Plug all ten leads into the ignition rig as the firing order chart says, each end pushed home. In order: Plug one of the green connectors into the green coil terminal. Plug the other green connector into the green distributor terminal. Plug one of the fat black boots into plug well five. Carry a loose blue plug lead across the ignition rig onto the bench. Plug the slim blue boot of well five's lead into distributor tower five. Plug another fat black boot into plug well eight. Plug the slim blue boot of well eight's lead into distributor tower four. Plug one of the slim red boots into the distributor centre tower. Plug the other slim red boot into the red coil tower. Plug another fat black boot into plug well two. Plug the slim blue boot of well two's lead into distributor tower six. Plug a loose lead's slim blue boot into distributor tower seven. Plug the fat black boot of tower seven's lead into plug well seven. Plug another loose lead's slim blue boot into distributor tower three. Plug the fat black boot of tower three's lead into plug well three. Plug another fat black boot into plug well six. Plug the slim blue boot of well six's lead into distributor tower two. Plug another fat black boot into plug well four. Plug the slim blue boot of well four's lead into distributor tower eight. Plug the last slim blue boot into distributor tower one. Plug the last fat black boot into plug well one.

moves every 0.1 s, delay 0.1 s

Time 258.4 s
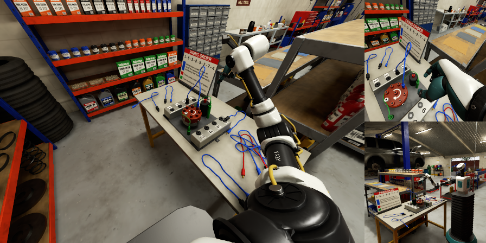C543 R552571406461590518542501591023t515520625i515573625m506544574r490540566l479539559e581583318 E470542

B487485522
B489487518
B491490515
B494493511
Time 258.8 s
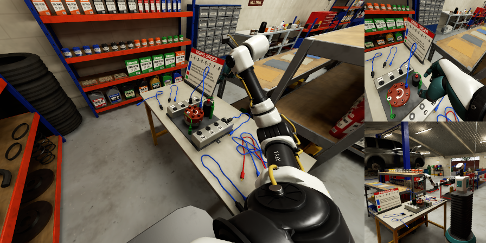C543 R552571406461590518542501591023t515520625i515573625m506544574r490540566l479539559e581583318 E470542

B496496507
hold
hold
hold
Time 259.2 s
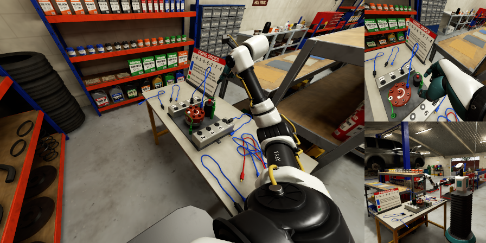C543 R552571406461590518542501591023t515520625i515573625m506544574r490540566l479539559e581583318 E470542

R504499502499496499500
R509501505499492498500
R516509507498487498500
R520519508498483497500
